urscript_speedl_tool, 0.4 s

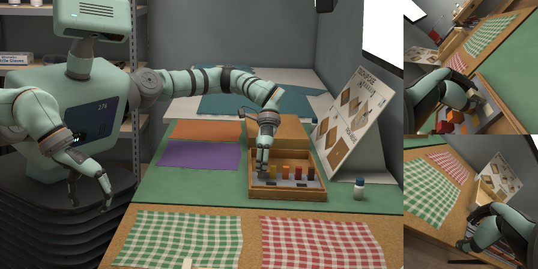R -204 410 856, 0 100 0, 94 0 -33, 44, tips 13 11 104, 20 67 105, 5 68 105. L 168 495 1275, -4 100 -4, 8 4 100, 12, tips 12 -28 104, 20 -52 105, 5 -52 105. Base. Camera 553, 0 30 95, 100 -1 0

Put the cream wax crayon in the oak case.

speedl(in_tool([0.000, 0.000, 0.000, 0.00, 0.00, 0.00]), a=5) # right
rq_move(116) # right
set_thumb([0.000, 0.000, 0.000]) # right
set_index([0.000, 0.000, 0.000]) # right
set_middle([0.000, 0.000, 0.000]) # right
speedl(in_tool([0.000, 0.001, 0.020, 0.02, -0.03, 0.00]), a=5) # left
rq_move(255) # left
set_thumb([0.000, 0.000, 0.000]) # left
set_index([0.000, 0.000, 0.000]) # left
set_middle([0.000, 0.000, 0.000]) # left
set_base([0.000, 0.000, 0.000])
